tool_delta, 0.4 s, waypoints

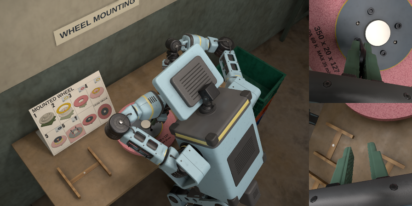R 197 1530 1253, 4 84 -54, -97 16 17, 24. L 91 1561 999, -30 95 -6, -16 1 99, 6. Base. Camera 1733, 5 81 58, 100 -6 0

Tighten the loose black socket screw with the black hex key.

R500500500500500500500 L498501500511502467495 B500500500
